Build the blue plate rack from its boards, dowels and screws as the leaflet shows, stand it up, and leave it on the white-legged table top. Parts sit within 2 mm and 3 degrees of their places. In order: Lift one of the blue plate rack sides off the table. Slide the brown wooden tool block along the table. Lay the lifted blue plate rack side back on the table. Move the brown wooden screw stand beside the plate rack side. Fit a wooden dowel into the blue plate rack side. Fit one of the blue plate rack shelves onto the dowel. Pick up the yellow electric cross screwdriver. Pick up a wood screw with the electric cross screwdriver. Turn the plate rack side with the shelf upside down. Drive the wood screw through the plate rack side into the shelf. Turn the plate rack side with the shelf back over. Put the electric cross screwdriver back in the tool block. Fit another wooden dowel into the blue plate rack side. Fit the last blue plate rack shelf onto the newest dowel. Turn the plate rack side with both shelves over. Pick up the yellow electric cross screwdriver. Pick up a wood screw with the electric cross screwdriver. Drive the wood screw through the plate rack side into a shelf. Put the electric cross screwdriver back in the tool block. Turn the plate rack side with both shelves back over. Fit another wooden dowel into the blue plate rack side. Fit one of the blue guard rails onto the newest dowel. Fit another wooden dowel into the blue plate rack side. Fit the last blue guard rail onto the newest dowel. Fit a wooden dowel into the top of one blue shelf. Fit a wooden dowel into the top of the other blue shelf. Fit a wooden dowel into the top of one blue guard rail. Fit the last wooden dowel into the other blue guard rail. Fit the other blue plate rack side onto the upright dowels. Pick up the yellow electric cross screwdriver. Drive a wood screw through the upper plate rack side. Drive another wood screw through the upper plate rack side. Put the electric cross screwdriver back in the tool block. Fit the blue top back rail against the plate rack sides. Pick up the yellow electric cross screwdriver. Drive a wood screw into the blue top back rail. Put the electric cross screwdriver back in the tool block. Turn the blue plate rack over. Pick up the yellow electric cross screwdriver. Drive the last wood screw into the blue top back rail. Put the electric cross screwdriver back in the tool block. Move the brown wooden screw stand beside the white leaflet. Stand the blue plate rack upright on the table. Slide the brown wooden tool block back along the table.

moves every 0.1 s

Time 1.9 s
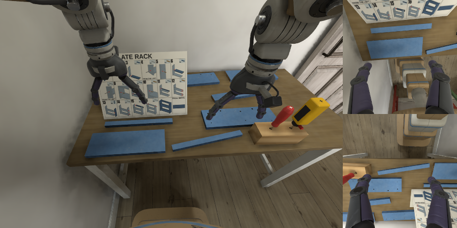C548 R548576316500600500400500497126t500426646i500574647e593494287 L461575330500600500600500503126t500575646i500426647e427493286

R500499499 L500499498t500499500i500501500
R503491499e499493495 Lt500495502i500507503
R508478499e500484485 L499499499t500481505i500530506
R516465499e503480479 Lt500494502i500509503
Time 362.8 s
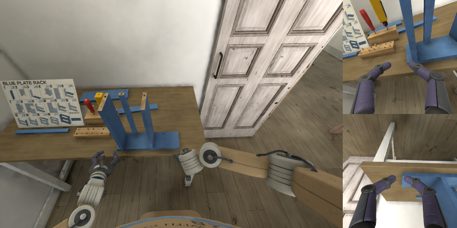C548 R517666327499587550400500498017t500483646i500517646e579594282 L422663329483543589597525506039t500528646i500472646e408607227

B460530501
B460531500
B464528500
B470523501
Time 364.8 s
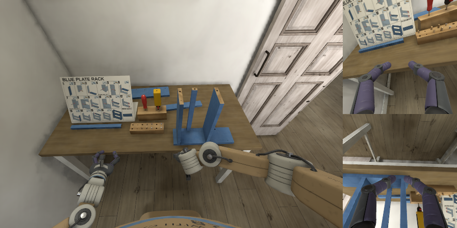C548 R517666328499587550400500498017t500483646i500517646e581594281 L422663330484543589597525506039t500528646i500472646e410607226

B518566500
B516562500
B516560500
B514553500
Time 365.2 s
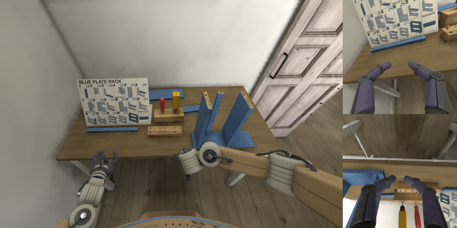C548 R517666328499587550400500498017t500483646i500517646e582594281 L423663330484543589597524506039t500528646i500472646e411607226

B512546501
B511540501
B509533500
B507525500
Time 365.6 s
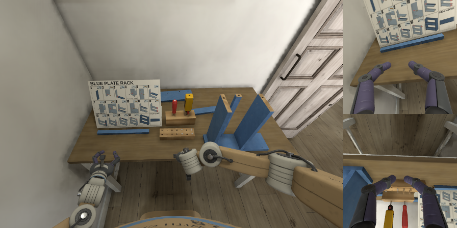C548 R518666328499587550400500498017t500483646i500517646e581594281 L423663330484543589597524506039t500528646i500472646e409607226

B505517500
B502508500
B503504500
B510505500
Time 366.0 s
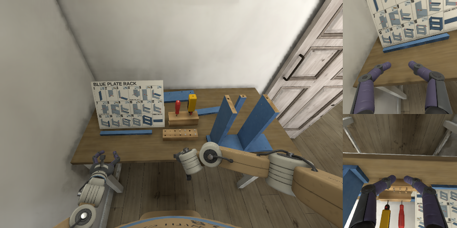C548 R517666328499587550400500498017t500483646i500517646e578594282 L423663330484543589597525506039t500528646i500472646e407608227

B519509500
B527514500
B533518500
B538521500
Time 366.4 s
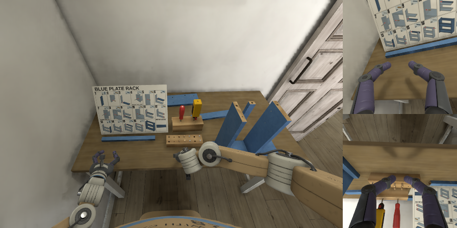C548 R517666328499587550400500498017t500483646i500517646e577594282 L422663330483543589597525506039t500528646i500472646e407607227

B542523500
B543524501
B543524501
B541522500
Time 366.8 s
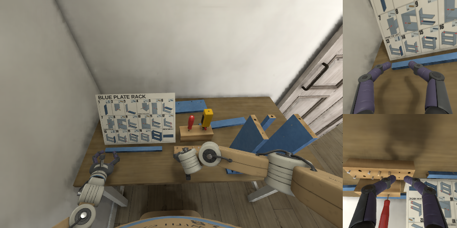C548 R517666328499587550400500498017t500483646i500517646e579594279 L423663330484543589597524506039t500528646i500472646e409607224

B536520500
B530517500
B523513500
B514508500
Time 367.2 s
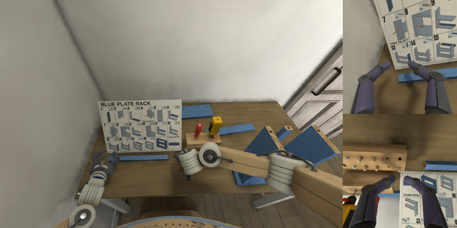C548 R517666327499587550400500498017t500483646i500517646e579594280 L423663329484543589597524506039t500528646i500472646e408607225

hold
hold
hold
R502499500
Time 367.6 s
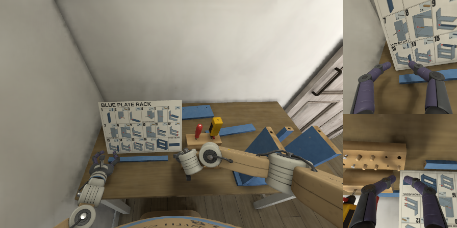C548 R517666328499587550400500498017t500483646i500517646e578594282 L423663330484543589597525506039t500528646i500472646e407607226

R503499501
R503499500500501500500
hold
hold
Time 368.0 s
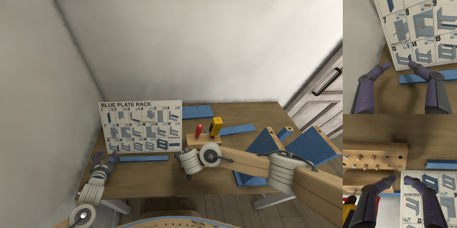C548 R518666328499587550400500499017t500483646i500517646e579594281 L423663330484543589597524506039t500528646i500472646e407607226

hold
R501506497
R502512496500499500500
R502512497
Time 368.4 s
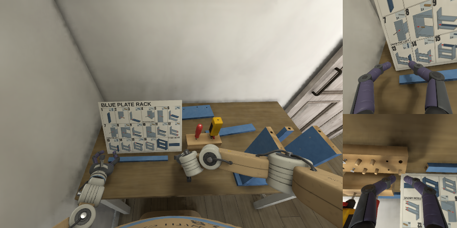C548 R518669327499587550400500498017t500483646i500517646e578594282 L423663330484543589597524506039t500528646i500472646e407607226

R501510498
R500508498
R501506499
hold
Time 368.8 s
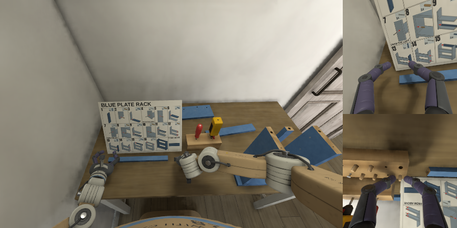C548 R518673327499587550400500498017t500483646i500517646e577594282 L423663330484543589597524506039t500528646i500472646e407607227

hold
hold
Rt500499501
hold
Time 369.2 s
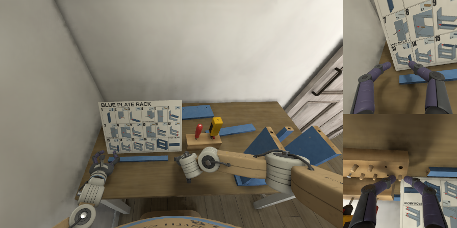C548 R518673327499587550400500498017t500483646i500517646e577594282 L423663330484543589597524506039t500528646i500472646e407607227

hold
hold
hold
Rt500498500
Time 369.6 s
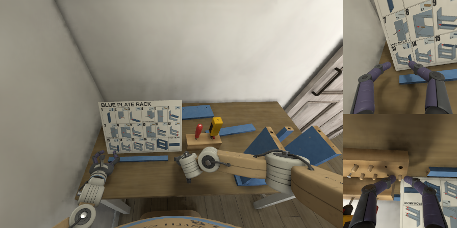C548 R518673327499587550400500498017t500483646i500517646e577594282 L423663330484543589597524506039t500528646i500472646e407607227

hold
hold
Rt500498501
hold
